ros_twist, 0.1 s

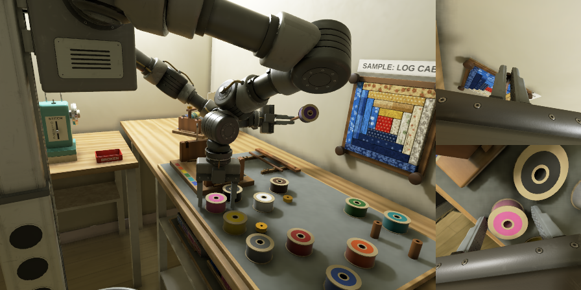R 316 -226 834, 0 0 -100, 87 -49 0, 76. L 777 -30 982, 87 -50 0, 17 30 94, 8. Base. Camera -32 -771 1206, 51 80 -31, 85 -52 4

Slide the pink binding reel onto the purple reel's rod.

right_twist: {linear: {x: 0.000, y: 0.000, z: 0.000}, angular: {x: 0.00, y: 0.00, z: 0.00}}
right_gripper: {position: 0.076}
left_twist: {linear: {x: 0.000, y: 0.000, z: 0.000}, angular: {x: 0.00, y: 0.00, z: 0.00}}
left_gripper: {position: 0.000}
cmd_vel: {linear: {x: 0.000, y: 0.000}, angular: {z: 0.00}}
